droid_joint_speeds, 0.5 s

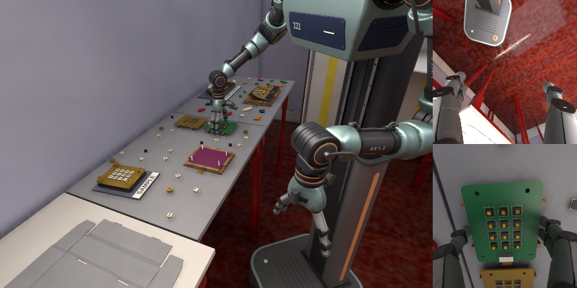R joints -34 51 93 50 -58 -46, 240 -502 21, 0 0 -100, 66 75 0, 113, tips 0 -66 146, 12 64 147, -12 64 147. L joints -28 5 128 4 -99 -75, 262 249 116, 0 0 -100, -21 98 0, 126, tips 0 75 145, 12 -74 147, -12 -74 147. Torso joints 924. Base. Camera 546 602 621, -21 -82 -53, -96 28 -6

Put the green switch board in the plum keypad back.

[-0.01, 0.02, 0.01, 0.01, 0.01, 0.01, 0.24, 0.000, 0.013, 0.000, 0.000, -0.013, 0.000, 0.000, -0.012, 0.000, 0.00, 0.00, 0.00, 0.00, 0.00, 0.00, 0.00, 0.000, 0.000, 0.000, 0.000, 0.000, 0.000, 0.000, 0.000, 0.000, 0.000, 0.000, 0.000, 0.000]
